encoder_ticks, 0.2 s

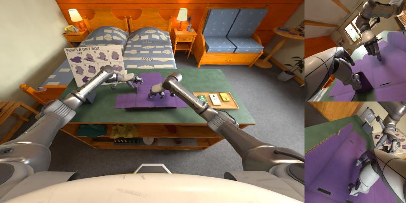R joints 39 23 -39 95 58 -71 -37, 645 -32 16, 15 -1 -99, 7 100 0, 43, tips 12 10 131, 16 91 132, 7 47 80, -10 44 71. L joints 44 38 -37 78 109 -50 -61, 724 104 69, 13 -48 -87, -23 84 -50, 18, tips 16 -28 122, 17 -79 123, 7 -47 80, -11 -43 71. Torso joints 794. Base. Head 0 52. Camera 141 -4 629, 61 0 -80, 0 -100 0
2489,2314,1603,3132,2709,1235,1627,43,12,10,131,16,91,132,7,47,80,-10,44,71,2553,2482,1624,2934,3286,1477,1355,18,16,-28,122,17,-79,123,7,-47,80,-11,-43,71,794,0,0,2048,2047,2640

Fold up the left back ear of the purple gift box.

2495,2304,1581,3106,2691,1227,1631,48,12,11,131,19,103,134,7,47,81,-11,43,71,2581,2472,1570,2941,3229,1505,1423,24,15,-22,123,17,-79,123,7,-47,80,-11,-43,71,793,0,0,2048,2046,2640
